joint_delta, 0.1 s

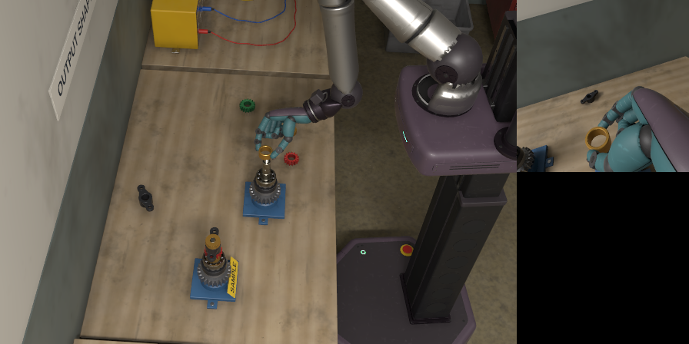R joints 32 61 10 134 -25 -67 45, 454 -15 218, 46 59 -67, 79 -61 1, 17, tips 15 23 124, 15 66 125, 7 45 63, -10 43 56, -22 41 51. Torso joints 914. Base. Camera 576 1091 1536, -6 -62 -78, -100 7 2

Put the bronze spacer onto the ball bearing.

R509506492506490489498485t502521494i503480493m500500500r500500500l500500500 B500500500
